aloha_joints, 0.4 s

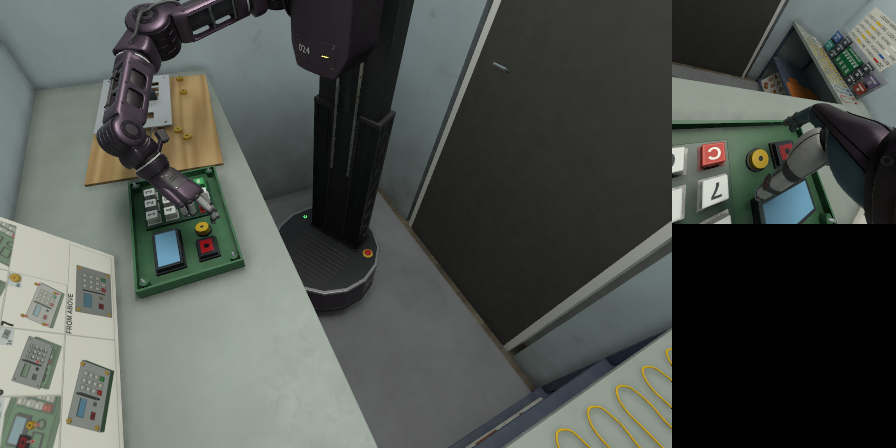R joints 79 22 -103 61 128 -59 -80, 532 -24 938, -1 -1 -100, -23 97 0, 81, tips 12 -10 103, 20 87 105, 5 89 105, -8 34 56, -18 33 50. Torso joints 756. Base. Camera 779 482 1501, -56 -32 -77, -56 82 7
[1.384, 0.378, -1.800, 1.059, 2.241, -1.026, -1.401, 1.00, 0.012, -0.010, 0.103, 0.020, 0.087, 0.105, 0.005, 0.089, 0.105, -0.008, 0.034, 0.056, -0.018, 0.033, 0.050, 0.756, 0.000, 0.000, 0.000]

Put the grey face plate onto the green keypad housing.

[1.412, 0.584, -1.792, 1.256, 2.204, -0.986, -1.337, 0.63, 0.012, 0.009, 0.105, 0.020, 0.067, 0.106, 0.005, 0.069, 0.106, -0.008, 0.034, 0.056, -0.018, 0.033, 0.050, 0.756, 0.000, 0.000, 0.000]
